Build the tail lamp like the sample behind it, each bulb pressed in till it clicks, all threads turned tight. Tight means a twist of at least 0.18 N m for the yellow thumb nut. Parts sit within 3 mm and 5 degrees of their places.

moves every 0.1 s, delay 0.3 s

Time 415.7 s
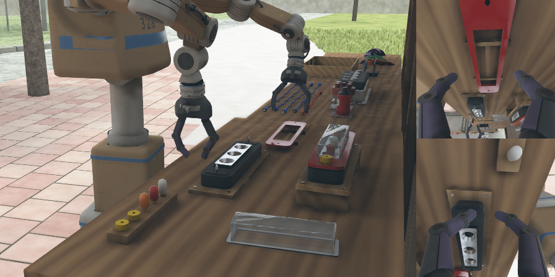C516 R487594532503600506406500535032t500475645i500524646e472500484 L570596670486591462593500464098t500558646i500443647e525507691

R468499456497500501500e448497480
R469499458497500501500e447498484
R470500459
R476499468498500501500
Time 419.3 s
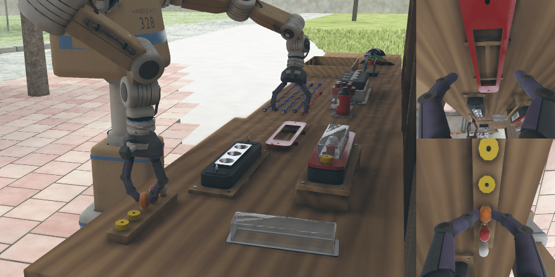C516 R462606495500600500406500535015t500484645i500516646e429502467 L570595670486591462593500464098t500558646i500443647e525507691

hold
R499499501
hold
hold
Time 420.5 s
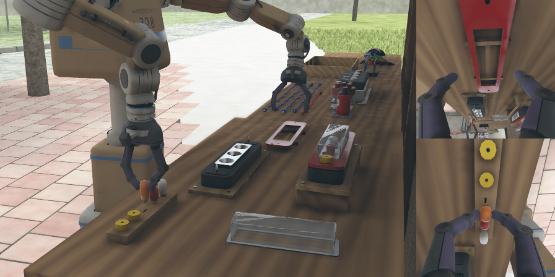C516 R462598496501600500406500535016t500483646i500516647e427501467 L570595670486591462593500464098t500558646i500443647e525507691

R527491545t500512495i500482492e572492519
R528498549500500501500t500510496i500484494e575492529
R529499548t500506498i500490497e569494536
R529499548t500505498i500492497e559498539
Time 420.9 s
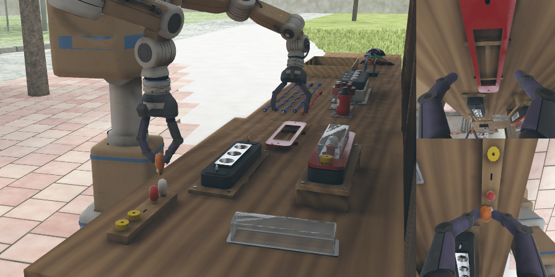C516 R471587509501600500406501535015t500484646i500516646e440497468 L570596670486592462593500464098t500558646i500443647e525507691

R529498549e553496543
R529498549e547491547
R530499549e541492549
R530499547t500506498i500491497e533496548
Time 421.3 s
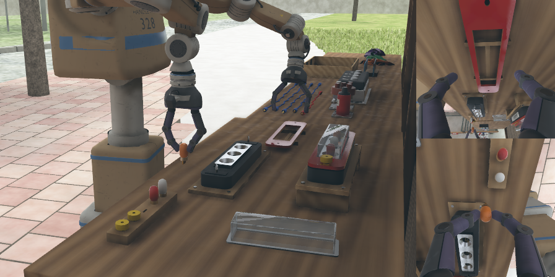C516 R484587529500600499407500535016t500483646i500516647e469495482 L570596670486591462593500464098t500558646i500443647e525507691

R530498548e527502545
R530499548t500507497i500490496e523503546
R528499546t500508497i500488495
R529498546t500507498i500490497
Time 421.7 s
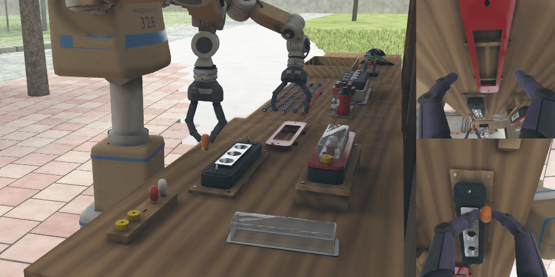C516 R497587550499600499406500535016t500483646i500516646e487492502 L570595670486591462593500464098t500558646i500443647e525506691

R529500547t500508497i500488496
R528504545t500510497i500486495
R526508542t500511496i500484494
R520512532t500512495i500482492
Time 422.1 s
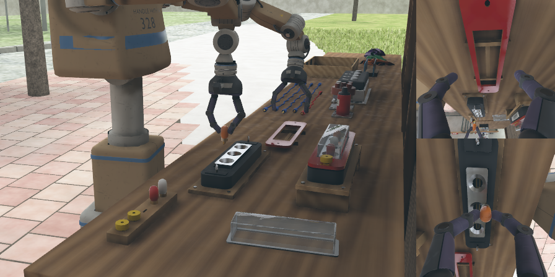C516 R510587570499600499407499536016t500483646i500516646e495493522 L570596670486591462593500464098t500558646i500443647e525506692

R513512520t500512495i500481492
R506508508
Rt500510496i500484494
Rt500509497i500486495
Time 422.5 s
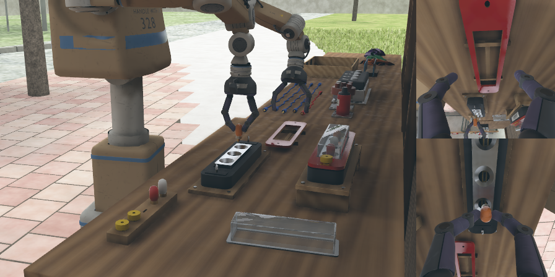C516 R520591586499600500407499536015t500484646i500516646e498497542 L570596670486591462593500464098t500558646i500443647e525506692

R498498499500500499500t500505498i500492497
R499498499
hold
hold
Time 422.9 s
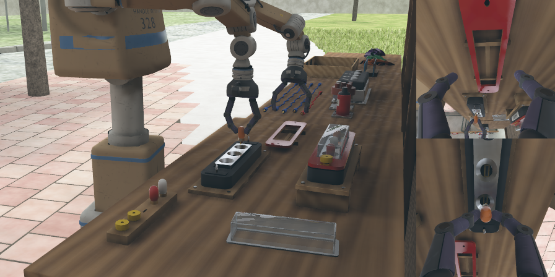C516 R521593587500600500407500535016t500484646i500516646e497498546 L570596670486591462593500464098t500558646i500443647e525506691

R498499498
R498499497
R498499497
hold
R498499499
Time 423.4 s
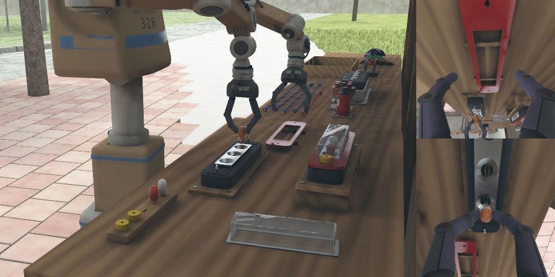C516 R521593587500600500406500535016t500483646i500517646e497498546 L570596670486591462593500464098t500558646i500443647e525506691

hold
R498503499
R498510498
R498514498
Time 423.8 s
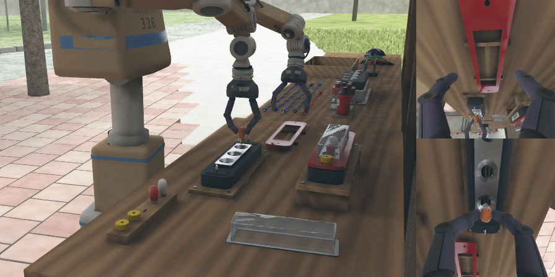C516 R521593587500600500407500536016t500483646i500517646e497498545 L570596670486591462593500464098t500558646i500443647e525506691

R498513498501500501500
R498510499
R498509499
R498506499
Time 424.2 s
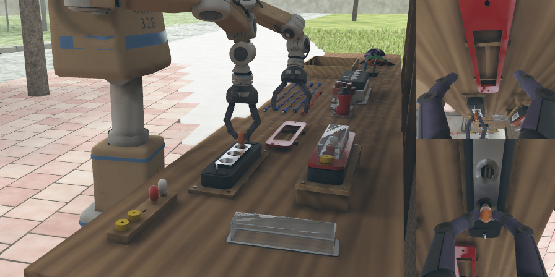C516 R521597587500600500406500535016t500483646i500517646e497501546 L570596670486591462593500464098t500558646i500443647e525506691

R498503499
hold
Rt500506498i500490497
Rt500507497i500489496
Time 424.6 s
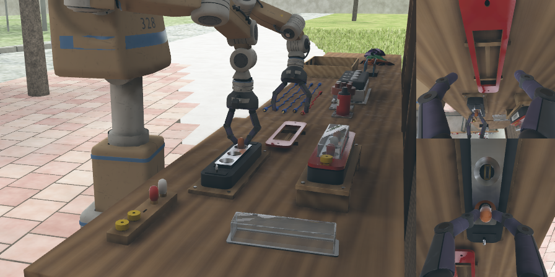C516 R521601587499600500407499536016t500484646i500517646e497504546 L570596670486591462593500464098t500558646i500443647e525506691

Rt500504499i500494498
Rt500501500i500499500
Rt500498500i500502500
Rt500497500i500503500
Rt500497500
Ri500502500
hold
Rt500499500i500501500
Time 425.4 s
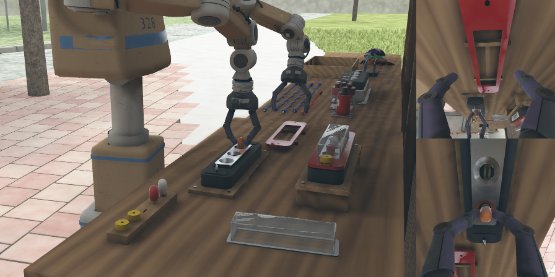C516 R521601587499600500407499536020t500482646i500518646e497504546 L570596670486591462593500464098t500558646i500443647e525506691

hold
Rt500499500
R499495499
R499489499
R498484499t500505500i500495500
R498482499499500499500
R498485500
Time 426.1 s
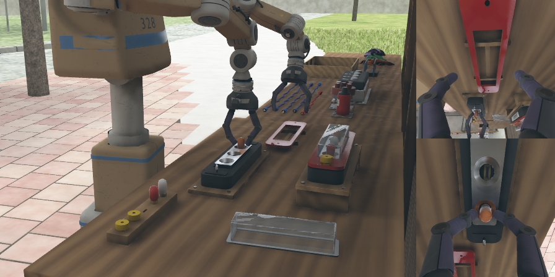C516 R521601587499600500407499536025t500479646i500520646e497504546 L570596670486591462593500464098t500558646i500443647e525506691

R498492500t500503499i500495498
R498497499t500511496i500483493
Rt500503499i500495498
Rt500511495i500484493
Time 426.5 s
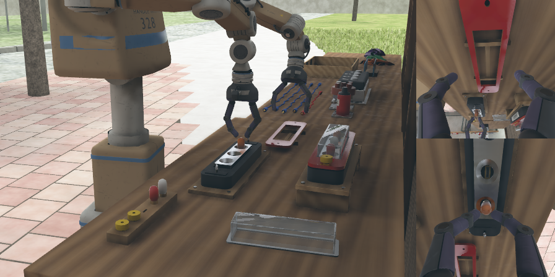C516 R521595587500600500407500536016t500483646i500516646e497500545 L570596670486591462593500464098t500558646i500443647e525506691

Rt500499502i500503504
Rt500499503
Rt500499503i500503504
Rt500502501i500498501
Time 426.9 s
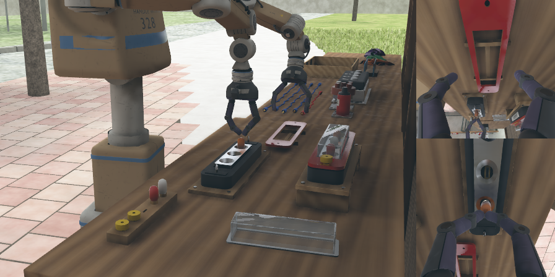C516 R521594587500600500407500536000t500490644i500507643e497500545 L570596670486591462593500464098t500558646i500443647e525506691

Rt500505500i500496500
R498500499t500505500i500496500
R498503499t500513493i500481490
R498506499t500523487i500467479
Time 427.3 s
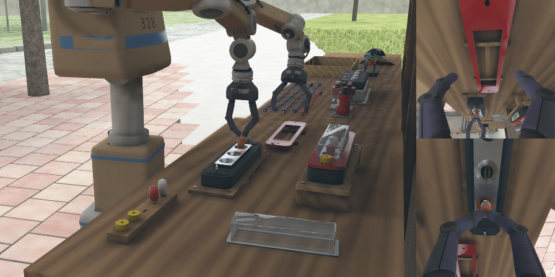C516 R521594587500600500407500536001t500490646i500508646e497500545 L570596670486591462593500464098t500558646i500443647e525506691

R498507499t500516491i500476486
R498509499t500508496i500487494
R499511498t500501499i500498500
R499511498t500504498i500494499
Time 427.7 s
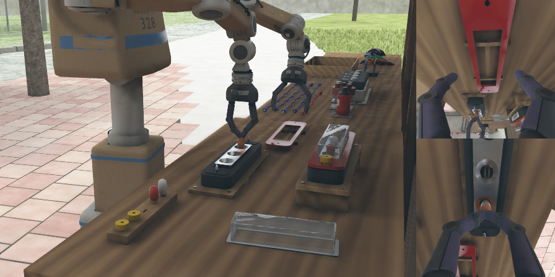C516 R521596587500600500407500535000t500494645i500505645e497501545 L570596670486591462593500464098t500558646i500443647e525506691

R499511498t500505498
Rt500506498
hold
hold
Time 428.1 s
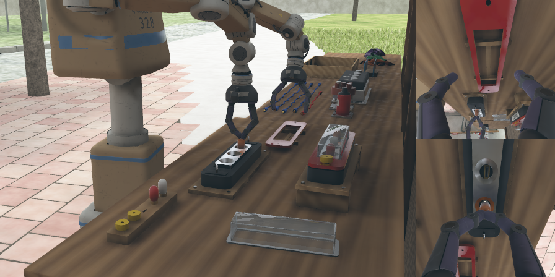C516 R521597587500600500406500535000t500492645i500504644e497501546 L570595670486591462593500464098t500558646i500443647e525507691

R499513498t500507498i500493499
R499514498
R499514498
Ri500494501
hold
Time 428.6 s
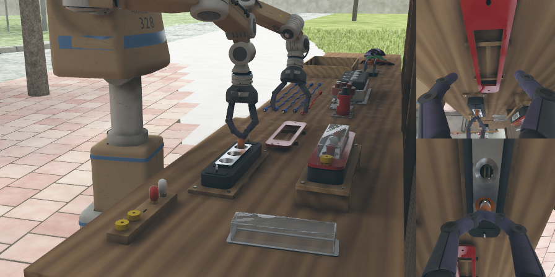C516 R521597587500600500406500535000t500492645i500504643e497502546 L570596670486591462593500464098t500558646i500443647e525507691

hold
R497502496t500505499i500497502
R494491492t500496500i500507504e501489491
R484484479t500487500i500517503e502485474
R474479467t500484500i500520502
R467485458i500516501
